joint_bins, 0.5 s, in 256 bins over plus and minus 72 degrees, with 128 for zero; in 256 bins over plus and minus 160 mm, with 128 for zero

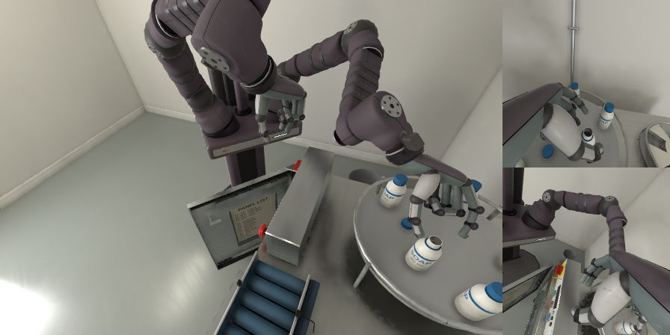R joints -9 34 23 56 7 98 -83, 571 -62 1270, 0 0 -100, -42 91 0, 44, tips 15 12 140, 24 71 141, 6 71 141, -9 32 70, -22 31 63. L joints 11 48 37 82 -107 61 148, 851 153 1159, 62 -25 -74, -37 -93 0, 38, tips 16 -5 140, 15 -80 140, 7 -35 80, -9 -32 70, -22 -32 63. Torso joints 588. Camera 968 -219 1574, -70 16 -69, 31 95 -10

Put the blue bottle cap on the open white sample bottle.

128 128 128 128 128 128 128 99 128 128 128 128 128 128 128 128 128 128 128 128 128 128 128 128 127 128 129 127 128 131 83 128 128 128 128 128 128 128 128 128 128 128 128 128 128 128 128
